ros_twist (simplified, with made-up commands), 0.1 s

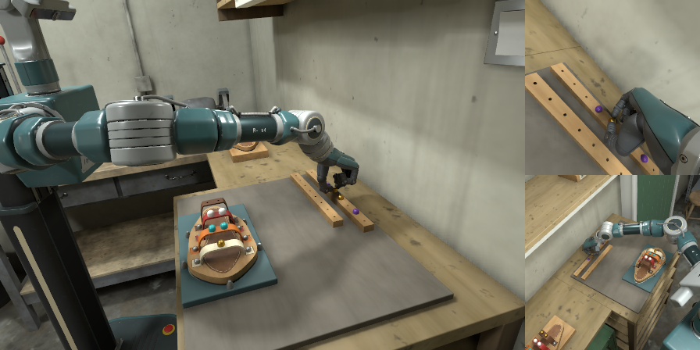R 729 -74 31, 1 0 -100, 87 49 1, 2, tips 18 33 106, 18 58 108, 7 43 71, -10 40 63, -21 39 57. Base. Camera 559 -780 415, -1 91 -41, 100 -3 -8

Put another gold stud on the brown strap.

twist: {linear: {x: -0.001, y: -0.002, z: 0.079}, angular: {x: 0.00, y: 0.00, z: 0.00}}
gripper: {position: 0.000}
thumb: {thumb_x: 0.000, thumb_y: -0.008, thumb_z: 0.011}
index: {index_x: 0.007, index_y: 0.008, index_z: 0.010}
middle: {middle_x: 0.000, middle_y: -0.003, middle_z: -0.009}
ring: {ring_x: 0.000, ring_y: -0.001, ring_z: -0.010}
little: {little_x: -0.004, little_y: 0.013, little_z: -0.015}
cmd_vel: {linear: {x: 0.000, y: 0.000}, angular: {z: 0.00}}
